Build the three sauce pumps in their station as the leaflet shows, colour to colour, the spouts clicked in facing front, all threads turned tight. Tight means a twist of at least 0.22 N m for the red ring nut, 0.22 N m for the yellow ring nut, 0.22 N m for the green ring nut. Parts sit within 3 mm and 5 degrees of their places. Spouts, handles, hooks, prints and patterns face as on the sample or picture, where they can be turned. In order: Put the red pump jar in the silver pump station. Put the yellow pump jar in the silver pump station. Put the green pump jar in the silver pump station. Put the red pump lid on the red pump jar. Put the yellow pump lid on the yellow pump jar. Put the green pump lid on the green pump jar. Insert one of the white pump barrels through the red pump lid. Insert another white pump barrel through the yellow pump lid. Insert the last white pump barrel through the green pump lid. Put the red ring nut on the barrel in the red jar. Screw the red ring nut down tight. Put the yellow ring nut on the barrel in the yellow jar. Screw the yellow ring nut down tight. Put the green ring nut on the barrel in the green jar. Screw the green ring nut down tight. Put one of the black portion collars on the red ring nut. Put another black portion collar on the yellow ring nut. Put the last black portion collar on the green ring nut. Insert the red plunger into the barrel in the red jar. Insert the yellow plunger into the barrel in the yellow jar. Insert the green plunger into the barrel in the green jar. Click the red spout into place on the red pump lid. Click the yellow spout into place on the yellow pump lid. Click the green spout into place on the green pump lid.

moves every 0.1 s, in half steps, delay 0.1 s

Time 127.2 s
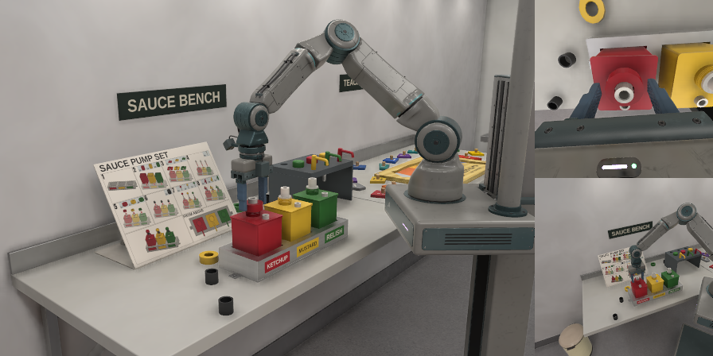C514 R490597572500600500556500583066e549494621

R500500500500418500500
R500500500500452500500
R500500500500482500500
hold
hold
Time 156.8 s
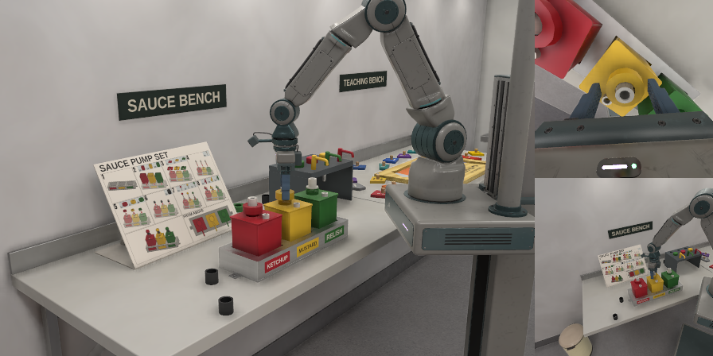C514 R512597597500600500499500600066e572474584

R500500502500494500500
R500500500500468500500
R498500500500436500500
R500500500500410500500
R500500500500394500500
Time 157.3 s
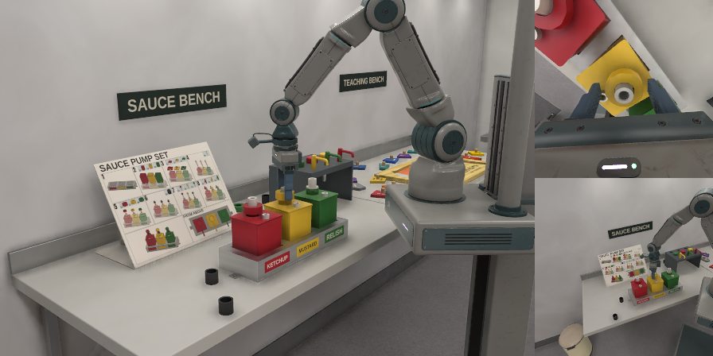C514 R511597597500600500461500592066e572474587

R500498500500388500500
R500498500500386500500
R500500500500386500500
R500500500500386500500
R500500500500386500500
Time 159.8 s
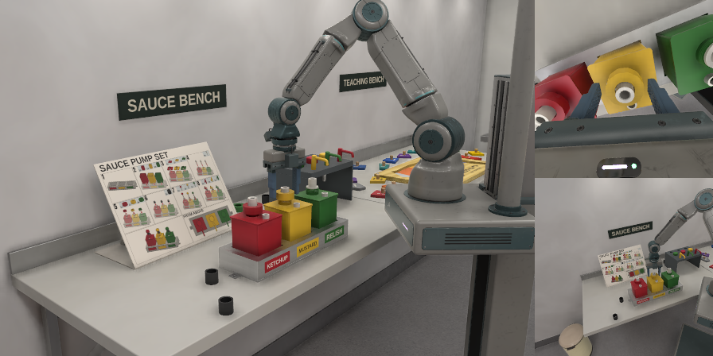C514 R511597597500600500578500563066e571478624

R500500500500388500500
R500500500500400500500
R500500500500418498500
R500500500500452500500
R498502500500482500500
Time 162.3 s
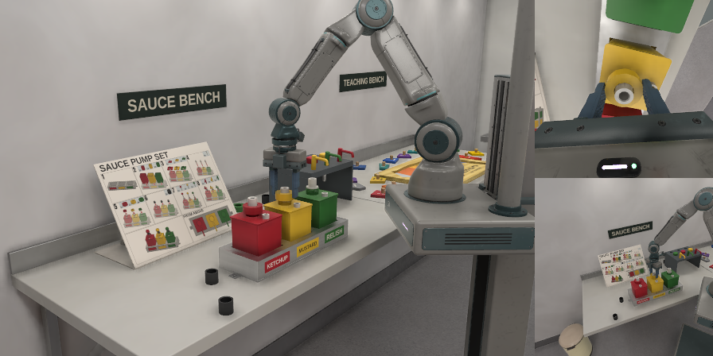C514 R512597596500600499585499448050e571475614

R498500500500614500500
R500500500500614500500
R500500500500614500500
R500500500500614500500
R500500500500614500500
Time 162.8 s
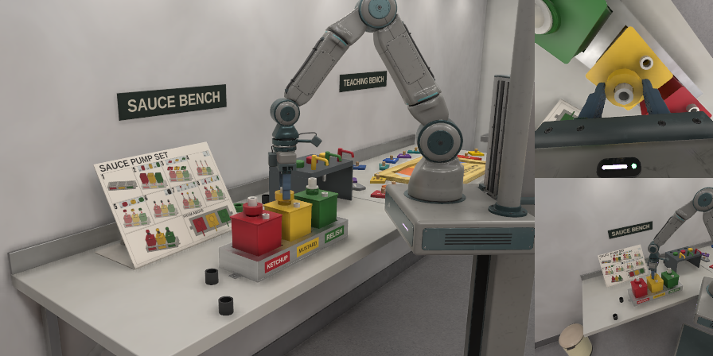C514 R512597597500600499500499400050e572474606

R500500500500614500500
R500500500500612500500
R500500500500614500500
R500500500500614500500
R500500500500614500500
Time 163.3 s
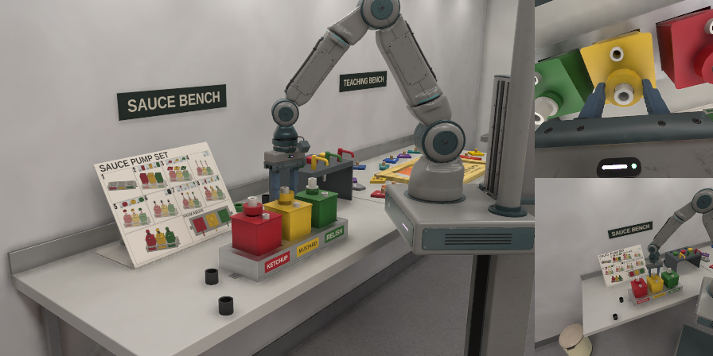C514 R512597597500600500415500447050e572473598

R500500500498614500500
R500500500498614500500
R500500500500614500500
R500500500500614498500e498502478
R500500500500614498500
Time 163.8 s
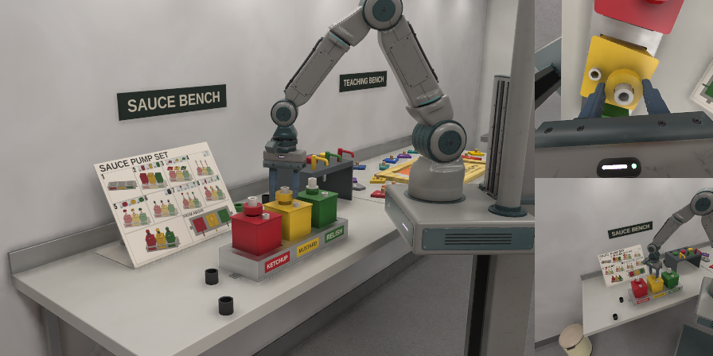C514 R511597597500600500411500545050e572474591

R500502502500614500500
R500502500500612500500
R500502500500600500500
R500500500498582500516
R500500500498548500500
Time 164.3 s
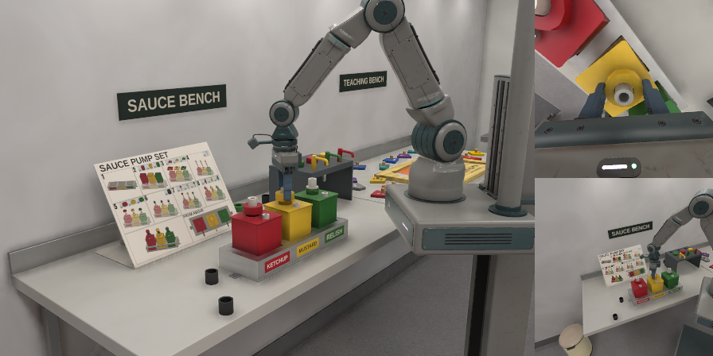C514 R511597597500600500491500600059e571475583

R500500498500518500500
R500500500
R500500500500494500500
R500500500500468500500
R500500502500438500500
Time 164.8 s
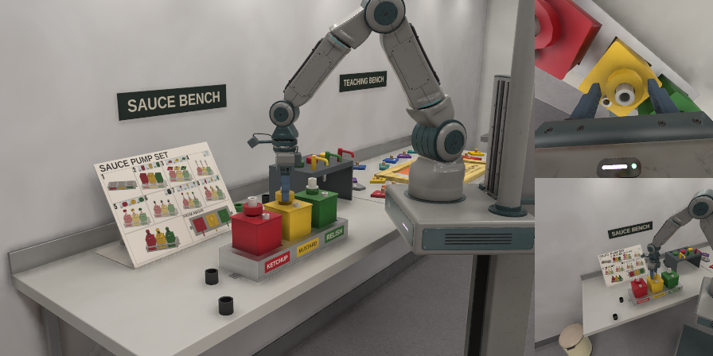C514 R511598597500600500496500600066e571475583

R502498502500410500500
R502498500500394500500
R500500500500388500500
R500500500500386500500
R498500500500386500500
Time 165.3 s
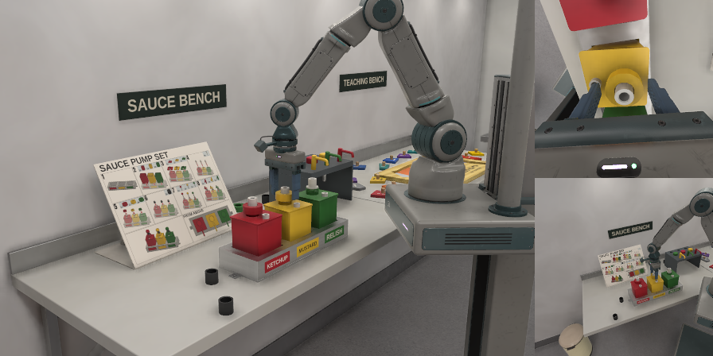C514 R512598597500600500422500562066e571474588

R500500500500386500500
R500500500500386500500
R500500500500386500500e501498536
R500500500500386500500
R500500500500386500500
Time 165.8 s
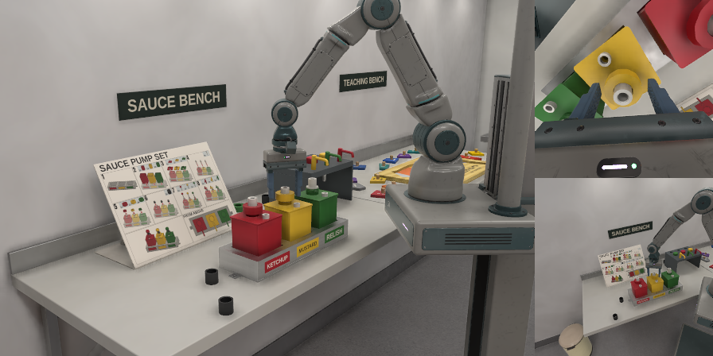C514 R511598597500600500406500465066e571474596

R500500500500386500500
R500500500500386500500
R500500500500386500500
R500500500500388500500
R500500500500388500500
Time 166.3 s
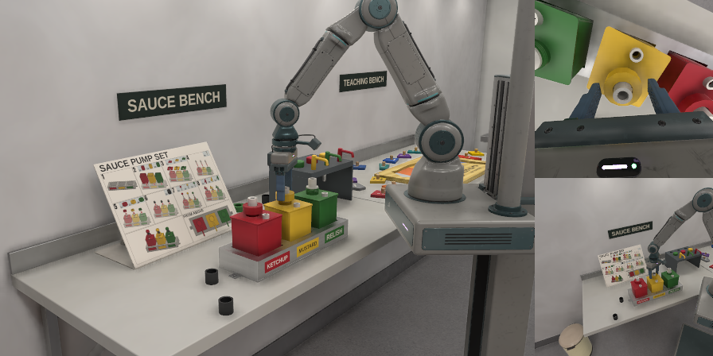C514 R511597597500600500481500402066e571474603

R500500500500386500500
R500500500500386500500
R500500500500386500500
R500500500500386500500
R502500500500386500500
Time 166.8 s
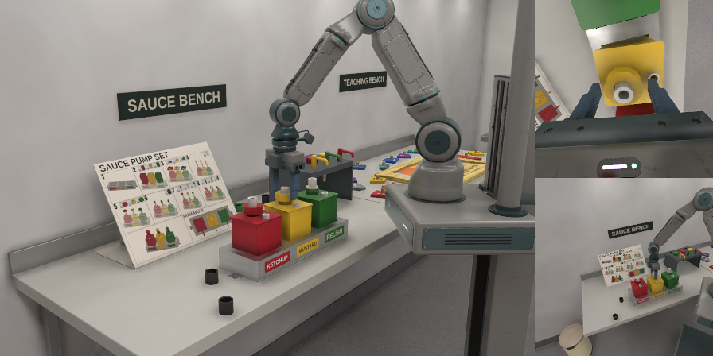C514 R511597597500600499580500440066e571475613

R502500500500386500500e497510540
R500500500500386500500
R498500500500388500500
R500500500500388500500
R500500500500386500500
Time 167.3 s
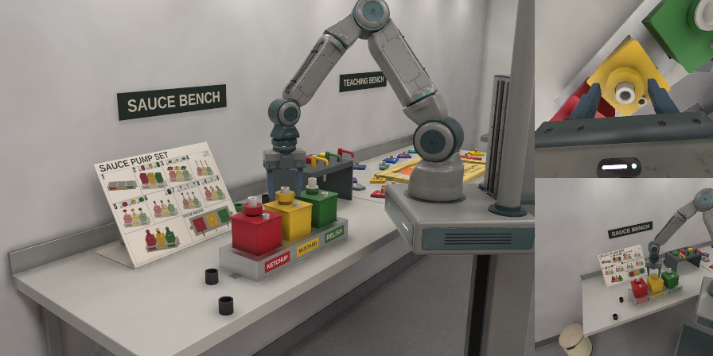C514 R511597596500600499593500536066e570478622

R500500500500386500500
R500500500500386500500
R502500500500388500500
R500500500500400500500e497524546
R500500500500418500500
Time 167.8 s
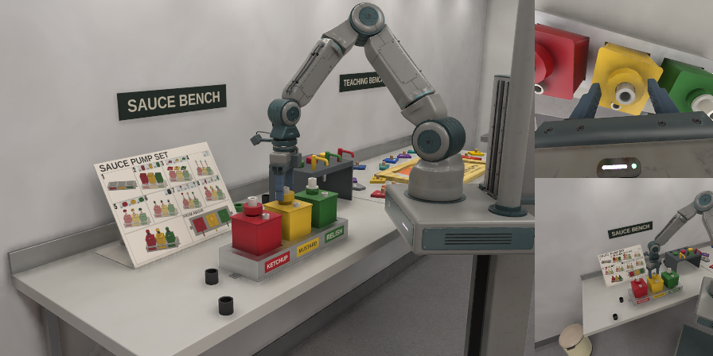C514 R512597597500600500529500596066e569481631

R500500500500452500500
R500500500500482500500
hold
R500500500
R500500500500500500479
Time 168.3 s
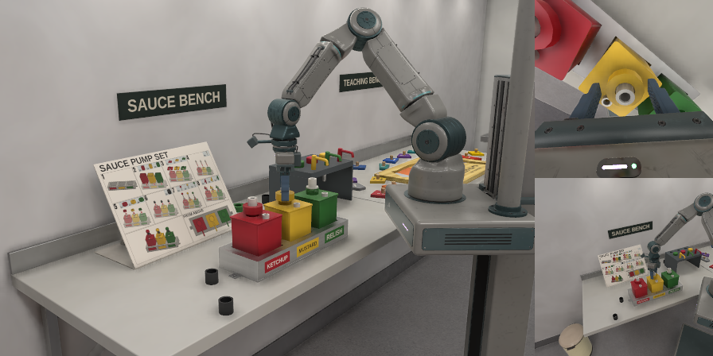C514 R511597597500600500499500600066e569485636

hold
R500500500
hold
R500500500500506500500
R500500500500532500492
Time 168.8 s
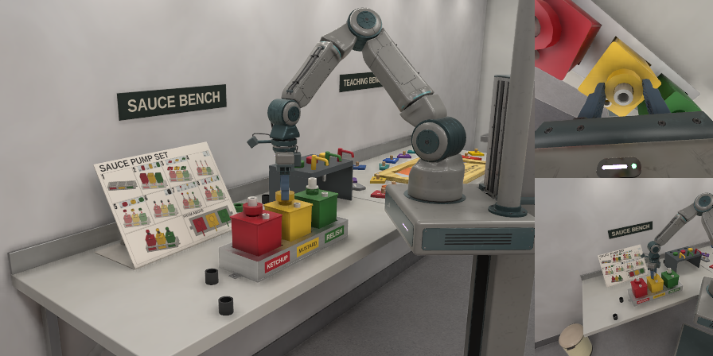C514 R511597597500600500500500600051e569484636

R500500500500564500500
R502502500500590500500
R502502500500606500500
R500502498500612500500
R500502498500614502500
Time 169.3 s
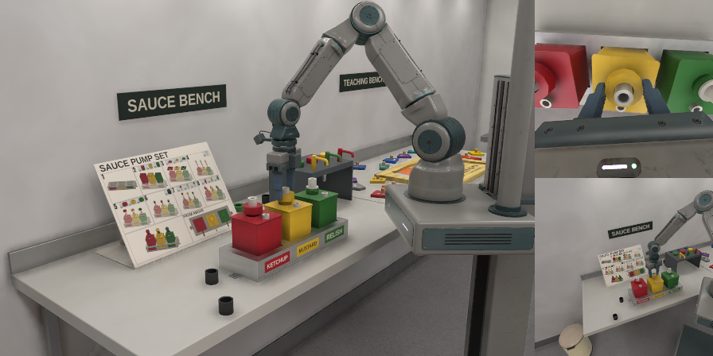C514 R511597597501600500563500577051e570481629

R500502498500614502500
R500502500500614500500
R500502500500614500500
R500502500500614500500
R500502500500614500500
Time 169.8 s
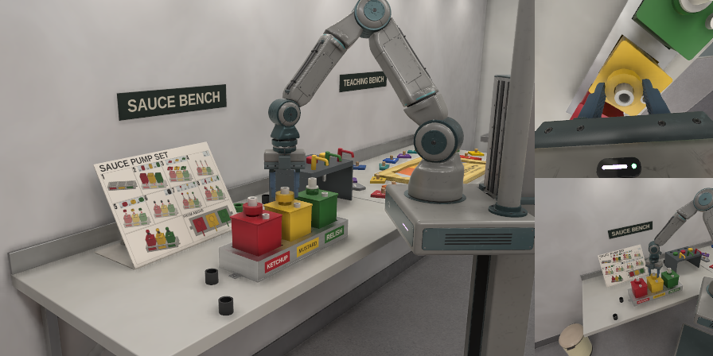C514 R512598597500600500597500476051e571476616

R498502500500614500500
R498502500500614500500
R498502500500614500500
R500502500500614500500
R500502500500614500500
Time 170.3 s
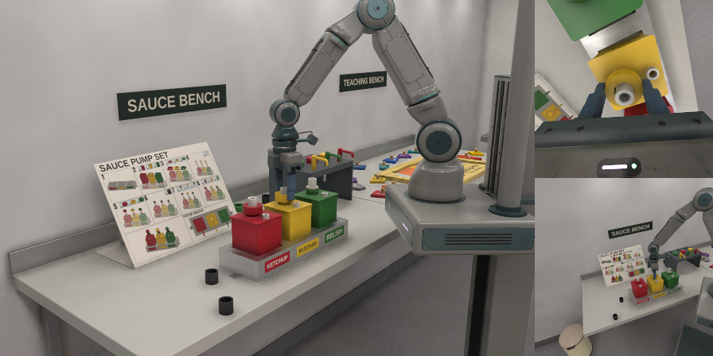C514 R512598597500600499531499405051e571474607

R500502500500614500500
R500502502500614500500
R500502502500614500500e498498478
R500502502500614500500
R500502500500614500500
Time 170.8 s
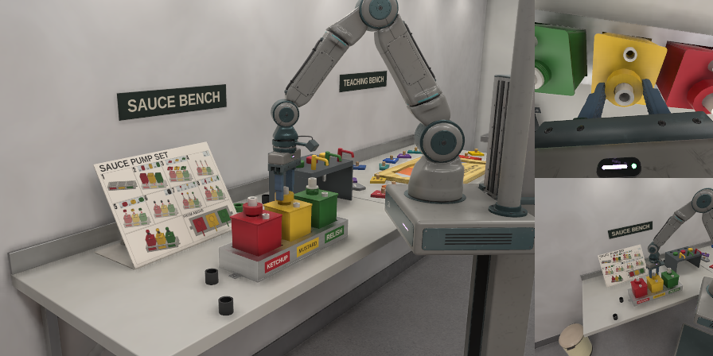C514 R512598597500600500443500418051e571474602

R500502500500614500500
R500502500500614500500
R500502500500614500500
R500502500500614500500
R500502500498614500500
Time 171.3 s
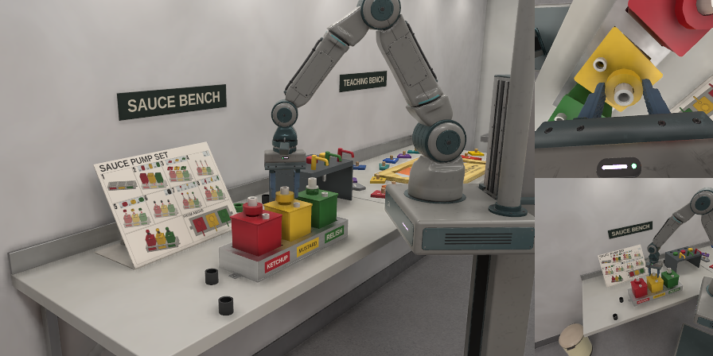C514 R511598597500600500401500516051e571474593

R500502500498614500500
R500502500500614498500
R502502500500614498500
R502502500500610498500e498504478
R502502500500600500500
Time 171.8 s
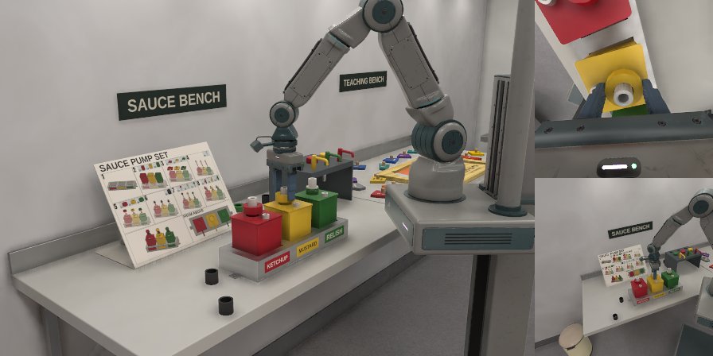C514 R511598597500600500453500588051e571475586

R500502500498582500515
R500502500498550500500
hold
hold
R500498500500494500500
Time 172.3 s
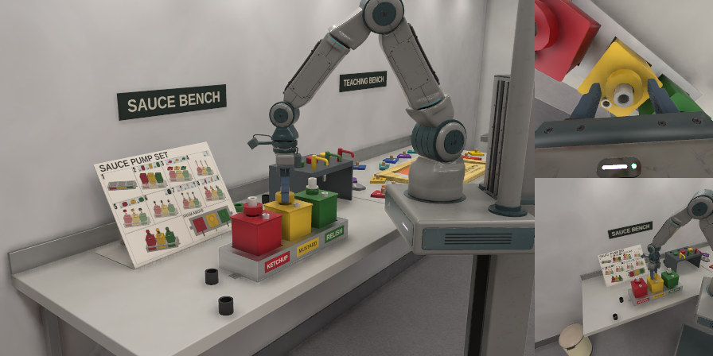C514 R511598597500600500500500600066e570475583

R500498500500468500500
R500498500500436500500
R500500500500410500500
R500500500500394500500
R500500500500388500500
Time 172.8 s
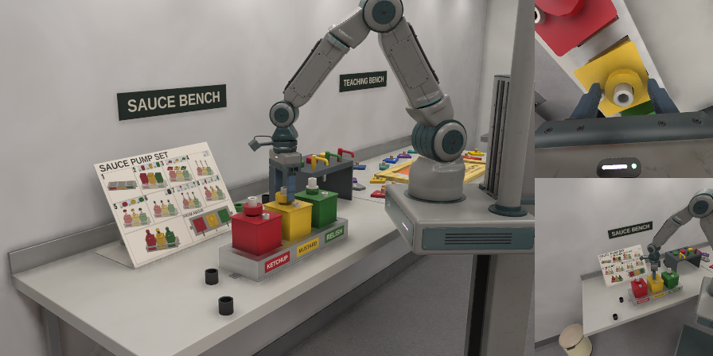C514 R511598597500600500452500588066e571475586

R500500500500386500500
R500500500500386500500
R500500500500386502500
R500498500500386502500
R500498500500386500500
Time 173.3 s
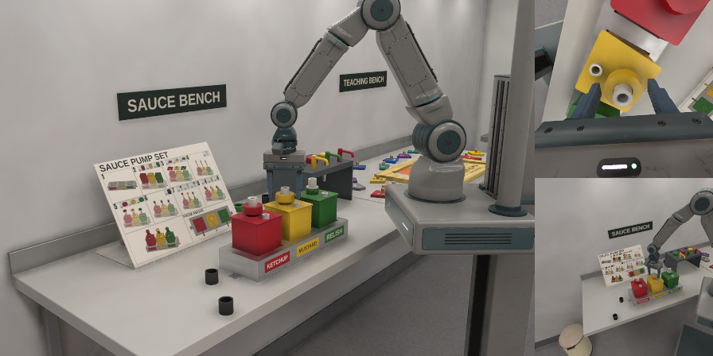C514 R511598597500600500400500495066e571474594

R500500500500386500500
R500502500500386500500
R502500500500386500500
R500500500500388500500
R500500500500388500500e499504534
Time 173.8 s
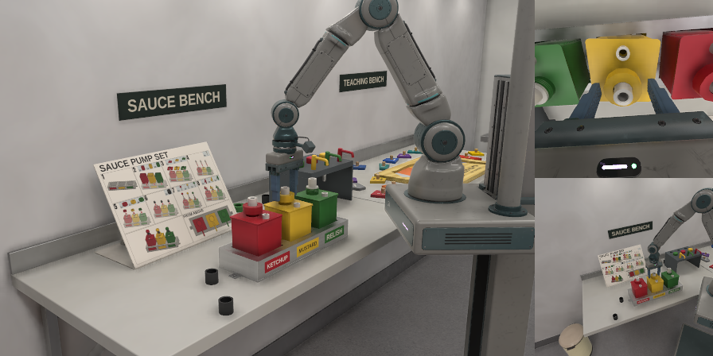C514 R512598597500600500443500418066e571474600

R500500500500386500500
R500500502500386500500
R500500500500386500500
R500500500500386500500
R500500500500386500500
